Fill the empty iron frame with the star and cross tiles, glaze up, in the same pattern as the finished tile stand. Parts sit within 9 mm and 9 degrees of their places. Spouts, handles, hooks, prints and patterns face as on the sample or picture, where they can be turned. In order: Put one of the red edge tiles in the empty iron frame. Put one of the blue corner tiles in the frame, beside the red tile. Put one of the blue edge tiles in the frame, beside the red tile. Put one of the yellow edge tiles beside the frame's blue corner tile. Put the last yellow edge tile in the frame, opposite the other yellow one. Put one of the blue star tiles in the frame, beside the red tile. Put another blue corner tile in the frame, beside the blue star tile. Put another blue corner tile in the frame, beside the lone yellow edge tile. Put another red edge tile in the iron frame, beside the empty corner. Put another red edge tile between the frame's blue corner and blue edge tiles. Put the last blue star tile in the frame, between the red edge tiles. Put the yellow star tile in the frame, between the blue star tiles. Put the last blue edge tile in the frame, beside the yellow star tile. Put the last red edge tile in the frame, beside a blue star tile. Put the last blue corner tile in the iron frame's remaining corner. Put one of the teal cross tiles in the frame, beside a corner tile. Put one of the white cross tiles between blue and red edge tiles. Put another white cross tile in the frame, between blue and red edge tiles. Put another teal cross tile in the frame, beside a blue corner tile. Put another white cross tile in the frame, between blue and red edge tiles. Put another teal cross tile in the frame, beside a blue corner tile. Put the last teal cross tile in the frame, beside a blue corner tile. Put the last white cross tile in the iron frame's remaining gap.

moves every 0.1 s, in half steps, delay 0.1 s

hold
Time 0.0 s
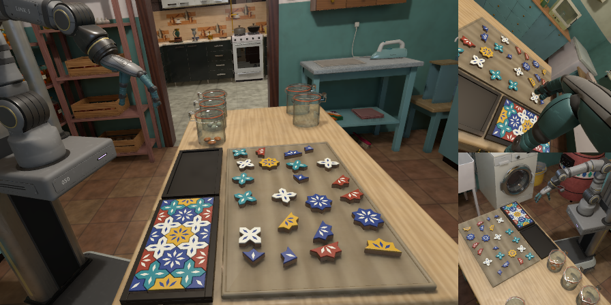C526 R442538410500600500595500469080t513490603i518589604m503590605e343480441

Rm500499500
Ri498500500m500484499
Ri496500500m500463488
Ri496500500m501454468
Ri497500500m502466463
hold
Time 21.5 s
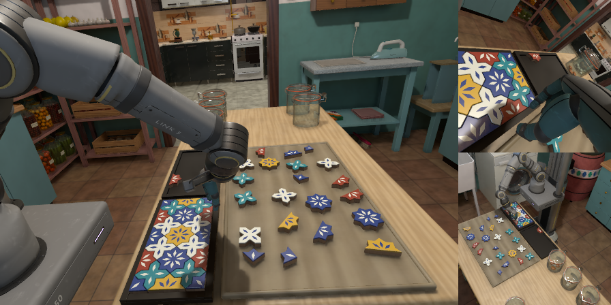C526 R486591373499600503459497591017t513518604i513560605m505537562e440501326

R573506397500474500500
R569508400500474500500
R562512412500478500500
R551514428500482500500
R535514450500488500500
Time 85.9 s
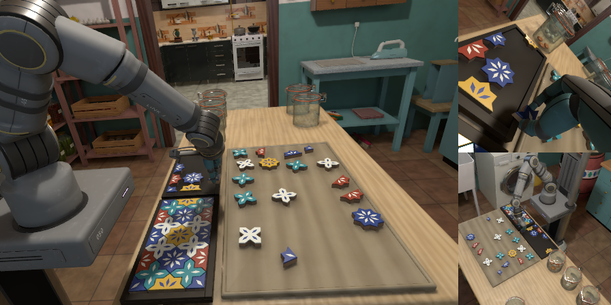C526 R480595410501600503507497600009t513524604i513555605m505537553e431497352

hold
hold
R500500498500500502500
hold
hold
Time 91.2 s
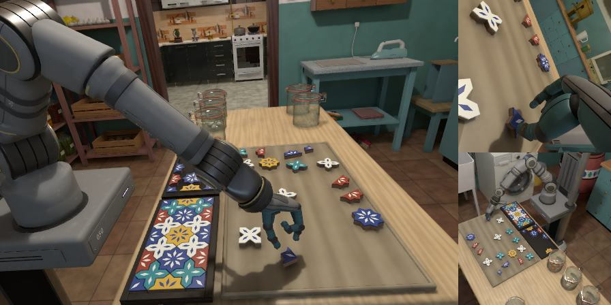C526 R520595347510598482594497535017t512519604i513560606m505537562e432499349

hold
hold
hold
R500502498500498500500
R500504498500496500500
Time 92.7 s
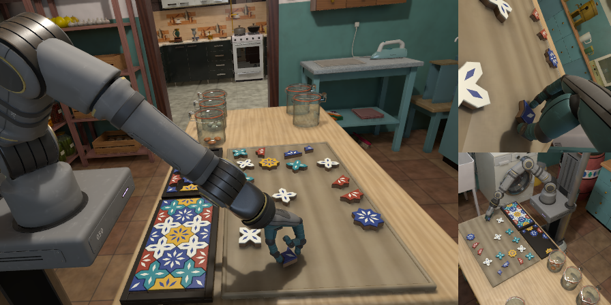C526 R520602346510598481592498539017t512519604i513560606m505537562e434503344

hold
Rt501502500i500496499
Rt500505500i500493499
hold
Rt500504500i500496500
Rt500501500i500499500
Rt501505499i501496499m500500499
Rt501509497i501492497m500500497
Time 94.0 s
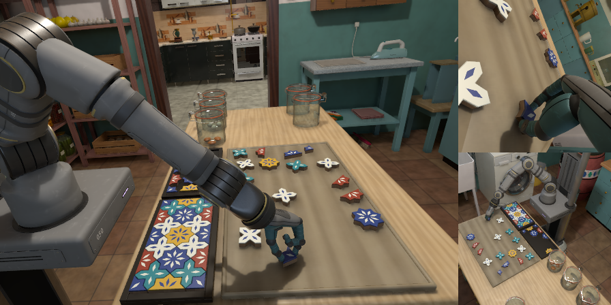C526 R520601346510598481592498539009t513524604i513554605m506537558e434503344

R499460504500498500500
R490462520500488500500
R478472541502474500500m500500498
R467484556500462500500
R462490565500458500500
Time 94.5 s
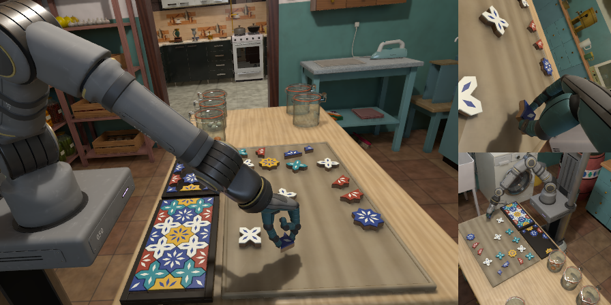C526 R518594350512598482589497545009t513524604i513554605m506537555e430499347

R459494570500456500500m500501499e480492490
R459494570500454500500
R459496570500454500500
R461496569500454502500
R461498569502456502500
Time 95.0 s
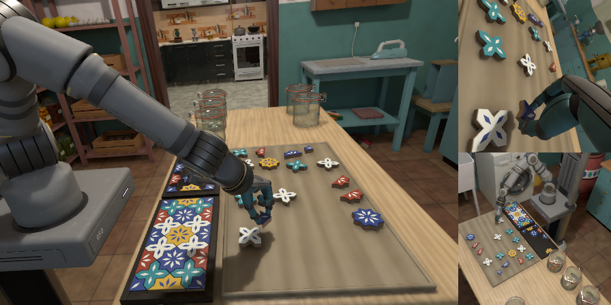C526 R508592367518598488565498576010t513524604i513554605m506538553e425497344

R461498569502456502500
R461498569502456500500
R460498572500454500500
R461500569500454500500
R461500569500454502500
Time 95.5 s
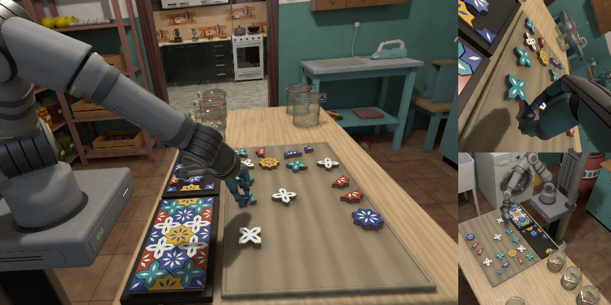C526 R500592382521598494537497593010t513524604i513554605m506538553e425497343

R461500569500456502500
R462500571500456500500
R461500569500456500500
R461500569500454500500
R461500569500454500500
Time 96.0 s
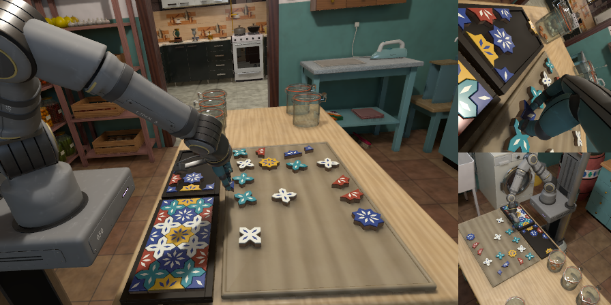C526 R491592399521598502502498600010t513524604i513554605m506538553e428498345

R462500571500454500500
R461500569500456502500
R461500569500456502500
R461500569502456500500
R462502571502454500500
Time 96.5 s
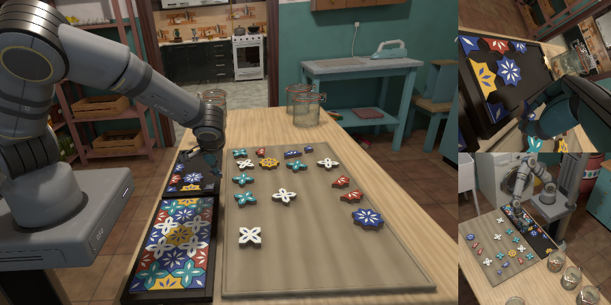C526 R482592416519598509466498594010t513524604i513554605m506538553e434500350

R463502569500454500500
R463502569500454500500
R463500569500456500500t500510498
R462500571500456500500
R462502571500456500500e528520558
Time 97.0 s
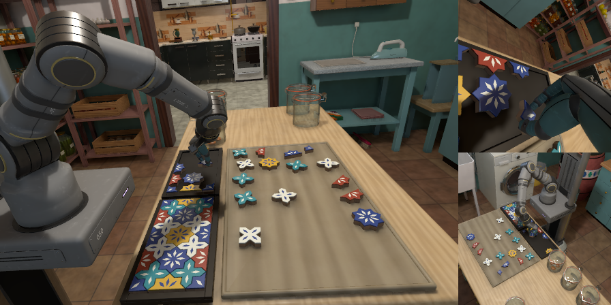C526 R473592432514598516434498575010t513524604i513554605m506538553e442504358

R462502571500456500500
R463504569500456500500
R463504569500456500500
R463504569502454500500
R461504569502454500500
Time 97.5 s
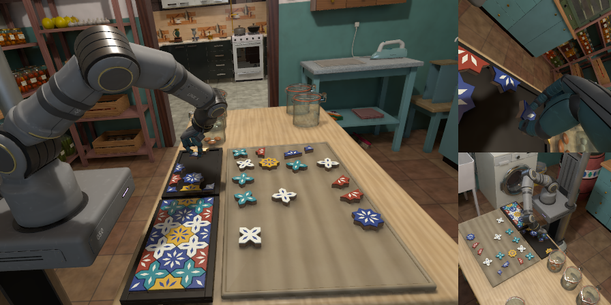C526 R464593449508598519412498548010t512524605i513554605m506538553e448510372

R461504569500456500500
R463506567500458500500
R467506560500462500500
R474506550500468500500
R481506537500476500500
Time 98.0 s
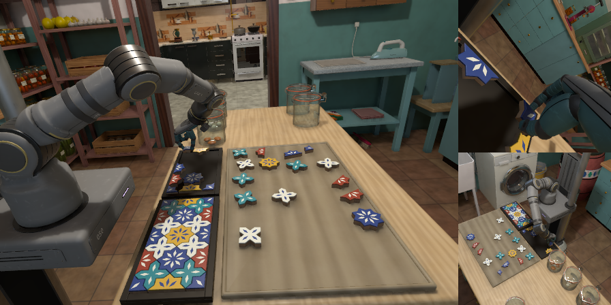C526 R455595465501598521401498514010t512524605i513554605m506538553e451519389

R486508523502484500500
hold
hold
R500498500500500500500
hold
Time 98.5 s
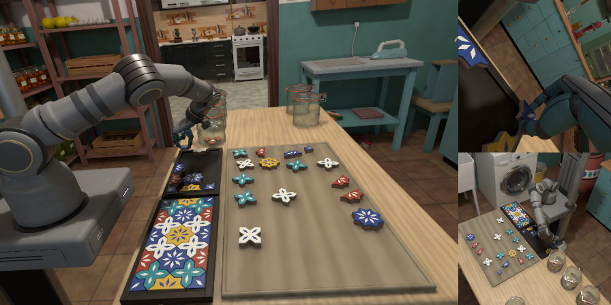C526 R452596471498598521400498502010t512524605i513554605m506538553e450523396

hold
R500502498500504500500
R497508496500506500500
R497514496
R500518498
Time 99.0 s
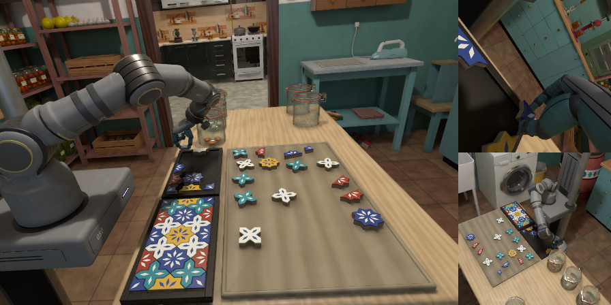C526 R452597471499598521400498504010t512524605i513554605m506538553e450523396

R500518498
R498512500
R496506501
R496502503
hold
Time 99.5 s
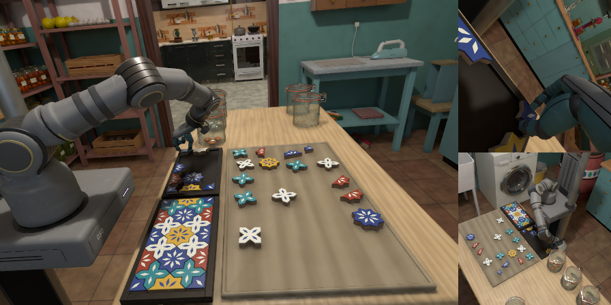C526 R451601471499598521400498504010t512524605i513554605m506538553e451525396

hold
hold
Rt500505498i501496499
Rt500499500i500499500
Ri500501500
R500498498t500499500i500502500
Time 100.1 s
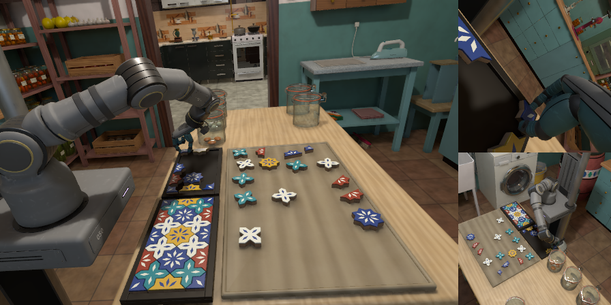C526 R451601472499598521400498504012t512522605i513554605m506538553e451525397

Rt500499500i500503500
Rt500498500i500503500
Rt500498500
Rt500498500i500501500
R500492498m500499504
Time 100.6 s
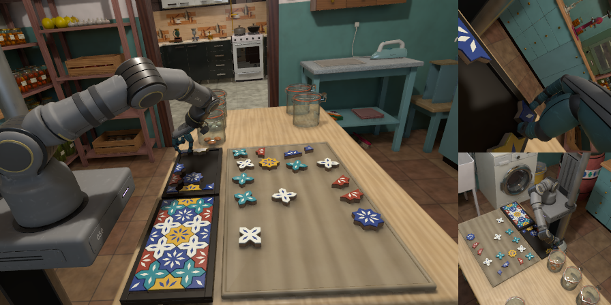C526 R451601472499598521400498504016t512520605i513558605m506538553e451525397

R500480498i500501501m500498506
R500470498m500499506
R502466498i500501500m500500505
R502472498
hold
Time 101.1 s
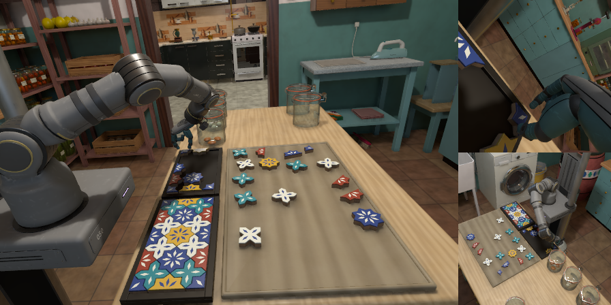C526 R451596471499598521400498504016t512519605i513559606m506536560e450523396

Rm499500502
hold
Rm500500501
hold
R504496497500502500500t501495500i500506500
R510490498500508500500t501489500i500511500
R522486496498516500500t500489500i500511500
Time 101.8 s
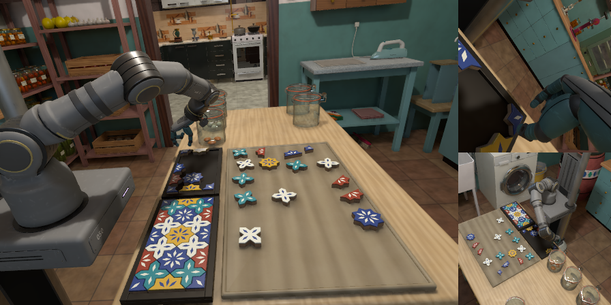C526 R452594471499598521400498505021t513516605i513563605m505536562e450522396

R533486493496524501500
R547488490496532501500
R555490491496540501500
R561492490496544501500
R563494489494544501500
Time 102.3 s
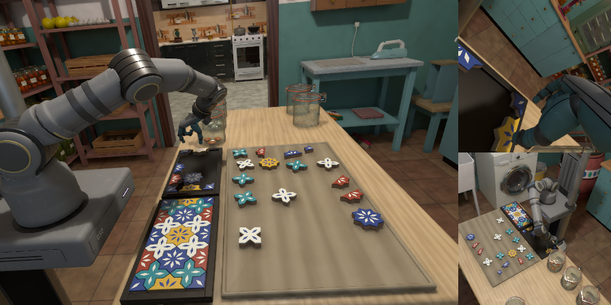C526 R461592470503598518404498528034t512507605i513572605m505536562e450520393

R561494490494544501500
R561496490496544503500
R561496490496544503500
R561498490496544503500
R561498490496544503500
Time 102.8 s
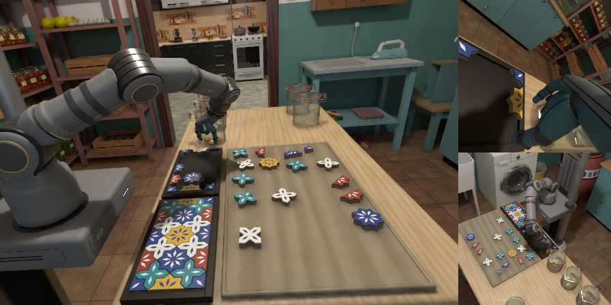C526 R475591468506599512420498560034t512507605i513572605m505536562e451520389

R561498490496544503500
R563500489496544503500
R562500491496544503500
R561500490497544505500
R561500490497544505500
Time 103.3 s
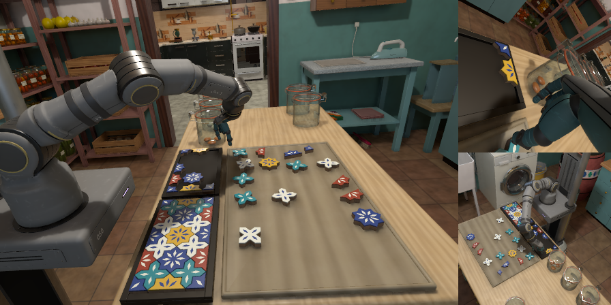C526 R490591466507600507446498584034t512507605i513572605m505536562e452521388

R563502489499542504500
R564502491499542504500
R563504489499544504500
R561504490499544504500
R561504490499544504500
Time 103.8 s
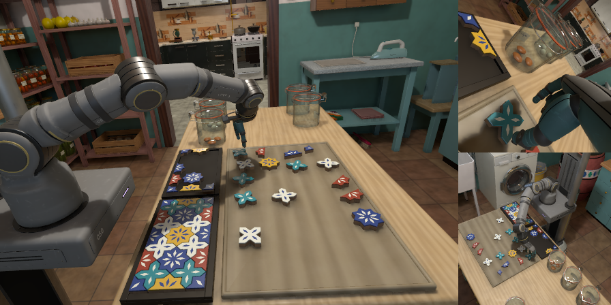C526 R504592463504600503479498598034t512507605i513572605m505536562e453524389

R559506490499542504500
R555510491501540504500
R549510490500534502500
R537512492500526502500
R527512494500518502500
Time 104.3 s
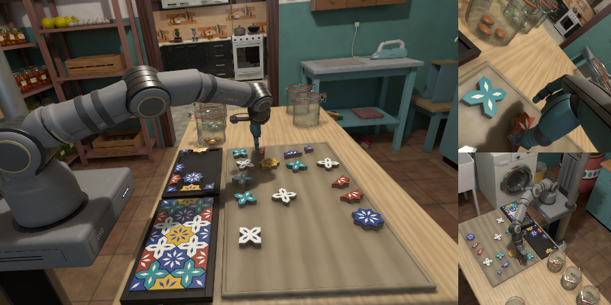C526 R518594461501600502512498599034t512507605i513572605m505536562e454530392

R516512497500512500500
hold
hold
hold
R500506498
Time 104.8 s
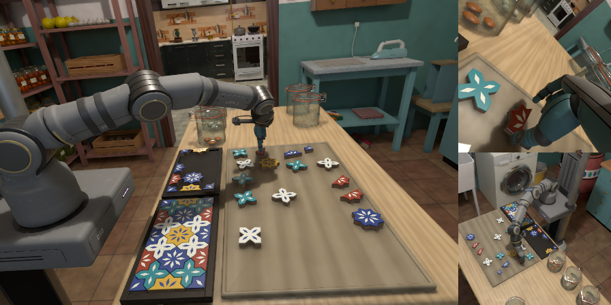C526 R520596461501600502517498598034t512507605i513572605m505536562e454531392

R502514498500498500500
R500522498
R500526498
R500522498
R500516498
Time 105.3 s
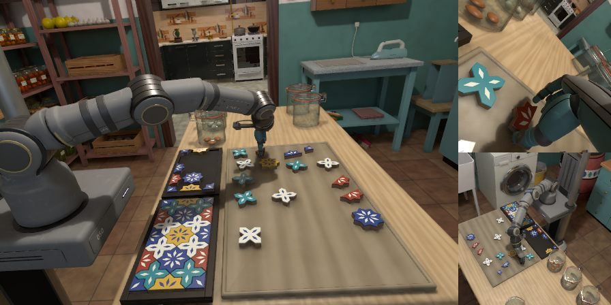C526 R520600461501600502516498599034t512507605i513572605m505536562e454533393

hold
hold
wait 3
Rt500504500i500495500
hold
Rt500504500i500495500
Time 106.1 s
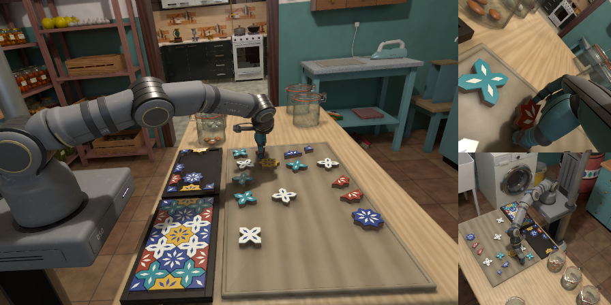C526 R520602461501600501516498599030t512509605i513568605m505536562e455535393

Rt500504500i500495500
Rt500499500i500499500
Rt500504500i500496500m500500499
Rt501509499i501492499m500500497
Rt501511499i501490499
R500494500i501490499m500500497
R500486500t501512498i501488498m500500497
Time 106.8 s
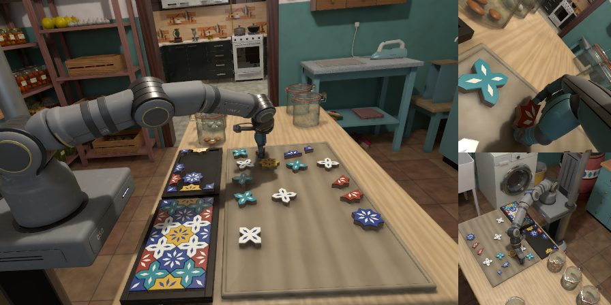C526 R520602461501600501516498599027t513511605i513566605m505536560e455535393

R500472498
R500460498m500500497
R483456497500498500500
R452458496500494502500
R414468491500492502500m500500498
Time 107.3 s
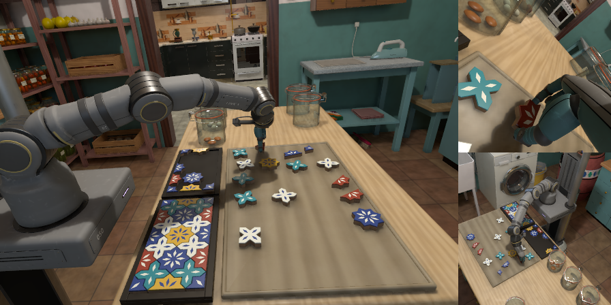C526 R519596461501600501516498599027t513511604i513565605m506536556e454531392

R389482486500490500500
R375496487500488500500
R373506487500486500500m500501499
R383510489500486502500
R400514490500488502500
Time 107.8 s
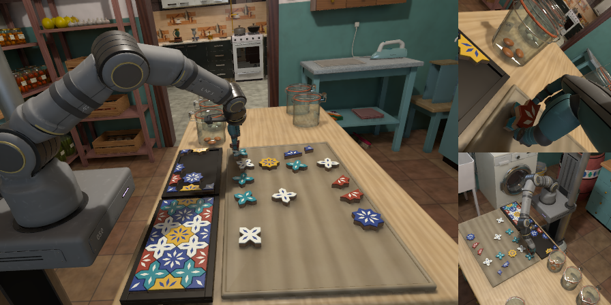C526 R495593459501600502508498600027t513511604i513565605m506537554e447510382

R425516491
R452518494500496502500
R475514497
hold
hold
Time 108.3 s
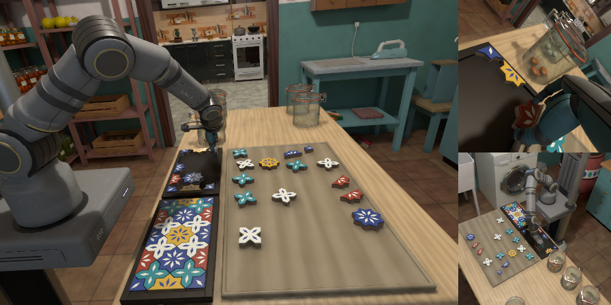C526 R479596458500600502502498600027t513511604i513565605m506537553e444505378

hold
R500502500
R502508500
R502516500
R502522500
R500520500
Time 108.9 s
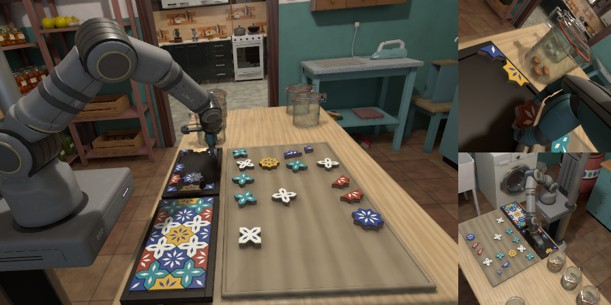C526 R479598458500600502502498600027t513511604i513565605m506537553e445506378

R502514500
hold
R502502498
R502500498
hold
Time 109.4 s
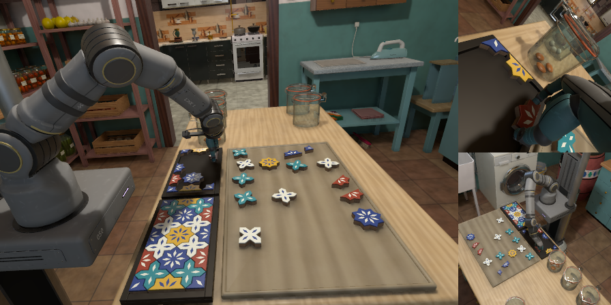C526 R479601458500600502502498600027t513511604i513565605m506537553e447508378

hold
Rt500509499i500492499
Rt500503500i500497500
Rt500499500i500501500
Rt500499500i500501500
Rt500498500i500502500
Rt500498500i500502500
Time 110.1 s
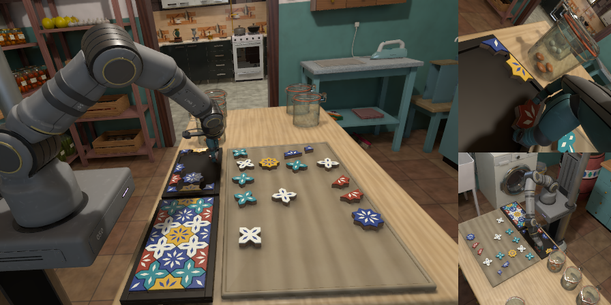C526 R479602458500600502502498600031t513509604i513568605m506537553e447509378

Rt500496500i500504500
Rt500497500m500500501
Rt500499500m500499505
Rm500500505
R500496498m500500505
R500486498m500500504
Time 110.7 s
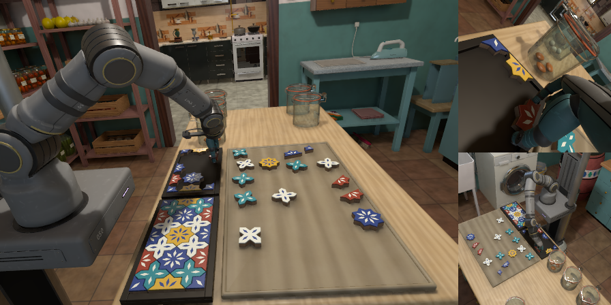C526 R479602458500600502502498600035t513506604i513571605m505537558e447509378

R500476498m500500504
R500468500
R500468500
R500476498
hold
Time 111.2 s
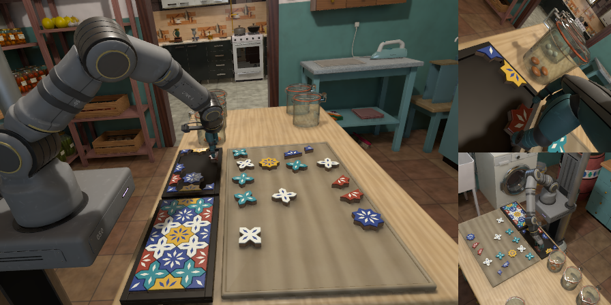C526 R479596458500600502502498600035t513506604i513571605m505537562e444505378

hold
hold
R507496494500504500500t500503500i500497500
R516490489500510502500t500509500i500495500
R530488478501520504500t500510500i500495500
R541488469501530506500t500504500i500495500
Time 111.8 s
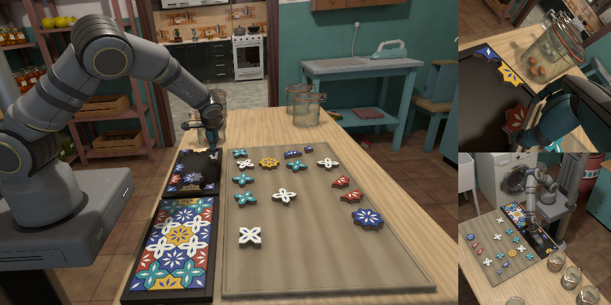C526 R480595457500600502505498600030t513510604i513569605m505537562e444505377

R552490463502536508500t500503500i500495500
R555492460502540510500t500499500i500499500
R558494455502542510500t500504499i500496499m500500499
R560494455502542510500t500501500i500498500m500499500
R560494455504542507500t500502500i500498500
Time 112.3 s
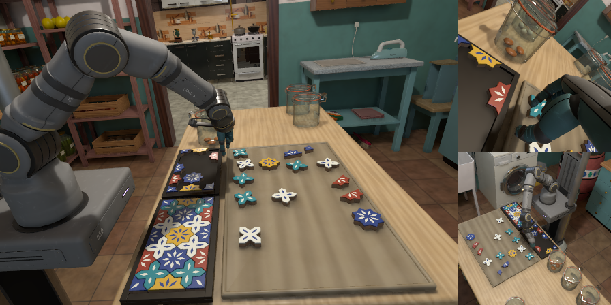C526 R491593449494600504532498595022t513516604i513563605m505537562e443503375

R558494455504542507500t500505499i500494499m500500499
R558496455506542507500t500501500i500499500m499500500
R558496455506542507500
R560498455506542507500i500503501m500500501
R560496455507542507500
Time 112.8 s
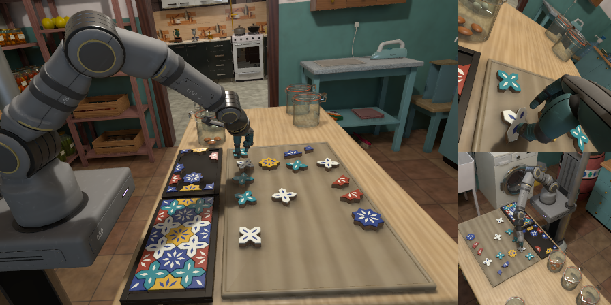C526 R505592439490599510562498578017t513518604i513560605m505536562e443503374

R558498455507542507500
R558498453507542505500
R556500456507542505500
R558498455509542504500
R556500456509542504500
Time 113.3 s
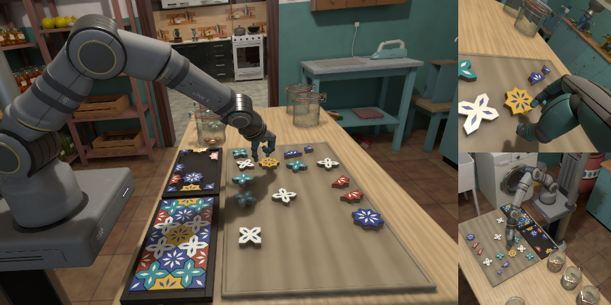C526 R519591429490597520585498553018t513518604i513561605m505536562e444504374

R556500454509542502500
R556500454509542502500
R556500456509542502500
R558500455509542502500
R556500456508542500500
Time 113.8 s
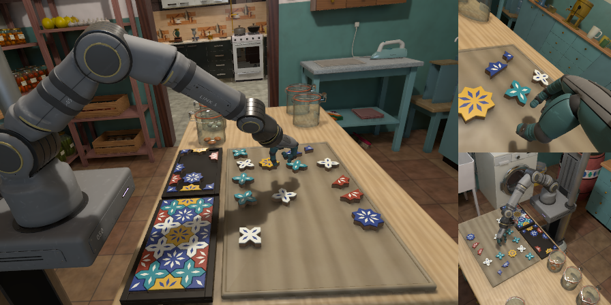C526 R532591419495595530598498521018t513518604i513561605m505536562e446507376

R556500456508542500500
R556502456510542498500
R556502456510542498500
R556504454510544498500
R554502456508544498500
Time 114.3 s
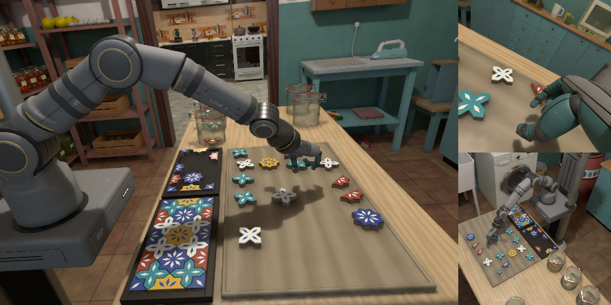C526 R545592409506593537599498488018t513518604i513561605m505536562e448512382

R555502458507542496500
R557502458507542496500
R556506456509542496500
R554508456509542494500
R553508459507540494500
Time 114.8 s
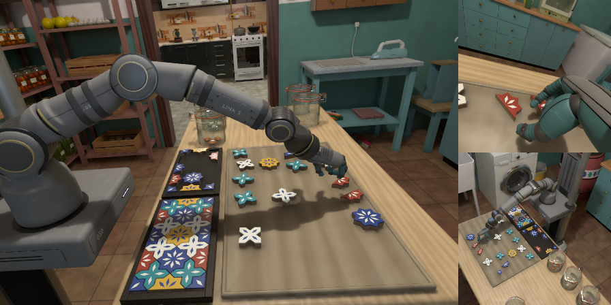C526 R559593399520590539589499455018t513518604i513561605m505536562e452523390

R546508464505536495500
R537508472505530495500
R527510480505522495500
R518512486503516495500
R511508492
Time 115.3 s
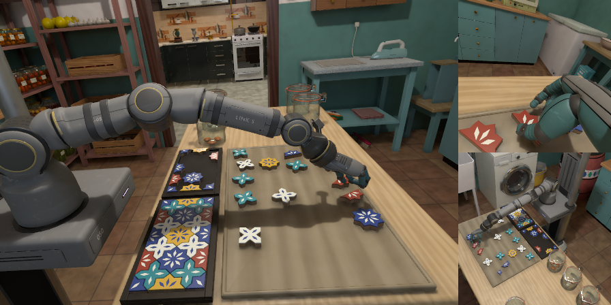C526 R570595391534587536573499432018t513518604i513561605m505536562e456540390

hold
hold
hold
hold
R498506498
R498516498
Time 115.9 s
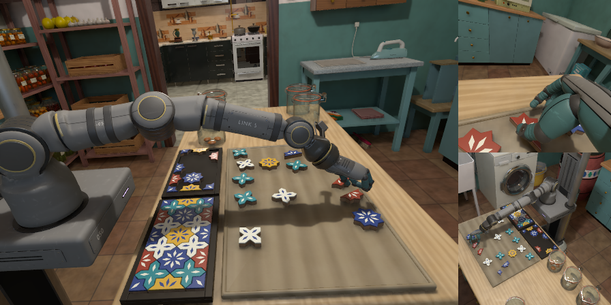C526 R571596391536586535572498430018t513518604i513561605m505536562e456542390

R498524500
R500526500
R500522498
R500516498
R500508498
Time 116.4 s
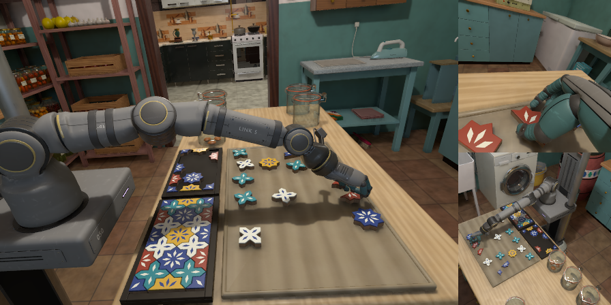C526 R571601391536586535572498430018t513518604i513561605m505536562e457545389

hold
hold
hold
Rt500503500i500497500
Rt500505500i500495500
Ri500494500
